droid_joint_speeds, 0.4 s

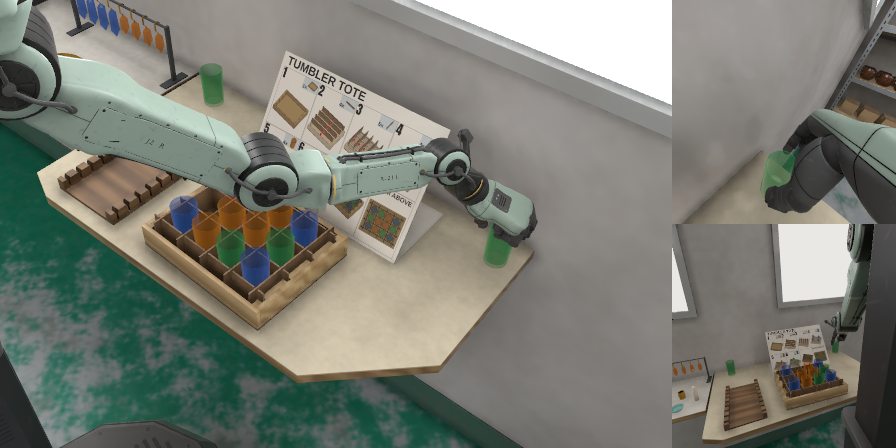R joints 15 43 41 -17 -46 56, 849 -217 98, 29 18 -94, 54 -84 0, 39, tips 19 16 149, 19 96 150, 8 52 89, -14 48 79. Torso joints 752. Base. Camera -59 -839 1160, 43 55 -72, 81 -58 3

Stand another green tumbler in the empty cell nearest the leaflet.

[0.00, 0.01, -0.04, -0.01, 0.02, 0.01, 0.84, 0.000, 0.008, 0.000, 0.000, -0.014, 0.000, 0.000, 0.000, 0.000, 0.000, 0.000, 0.000, 0.000, 0.000, 0.000, 0.000]
